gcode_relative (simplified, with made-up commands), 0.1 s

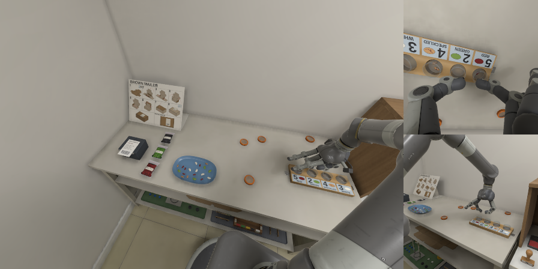R 628 -118 96, -4 10 -99, -41 91 11, 19, tips 0 -23 158, 30 124 158, 0 20 160, -30 123 159. Base. Camera 10 195 764, 60 33 -73, 48 -88 0

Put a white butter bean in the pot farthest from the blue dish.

G91 G1 X-10.2 Y21.3 Z0.6 A-0.2 B0.0 C1.1 S19.4
M100 (ring) 0.0 1.4 -1.4
